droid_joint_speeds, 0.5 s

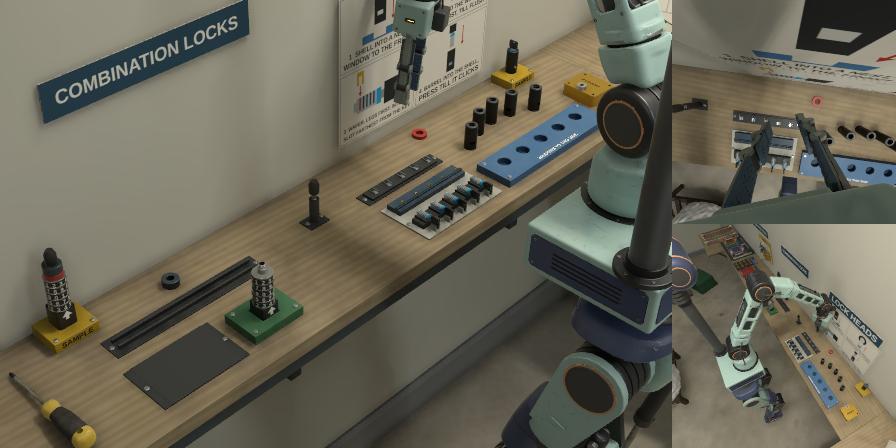R joints 8 25 1 106 3 44 -32, 518 -42 162, 8 4 -100, 39 -92 0, 44. Torso joints 417. Base. Camera -614 1270 1154, 57 -56 -60, -71 -71 0

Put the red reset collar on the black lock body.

[0.18, 0.33, -0.09, -0.11, 0.11, -0.25, 0.05, 0.68, 0.000, 0.000, 0.000, 0.000]
